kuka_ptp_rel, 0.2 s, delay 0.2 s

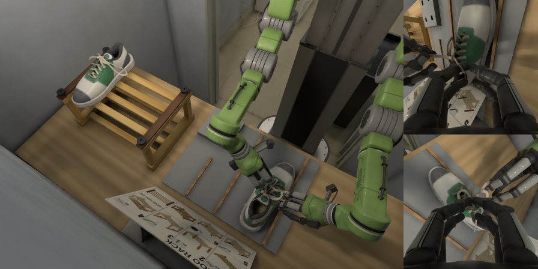R joints -7 -2 66 44 85 -131 17, 523 8 160, -7 58 -81, 68 62 39, 0, tips 18 -4 144, 18 10 144, -18 14 147, -18 -21 147. L joints 8 2 56 43 89 -133 -41, 549 105 125, -1 -64 -77, 2 77 -64, 0, tips 18 2 143, 18 -9 144, -18 -12 146, -18 11 146. Torso joints 751. Base. Camera 880 50 1024, -39 -30 -87, -55 84 -4

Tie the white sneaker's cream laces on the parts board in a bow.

R: PTP_REL {A1 -1.54, A2 3.36, A3 -0.87, A4 -3.07, A5 1.23, A6 -4.29, A7 -3.41}
L: PTP_REL {A1 0.17, A2 0.05, A3 0.04, A4 -0.11, A5 0.12, A6 -0.17, A7 -0.02}
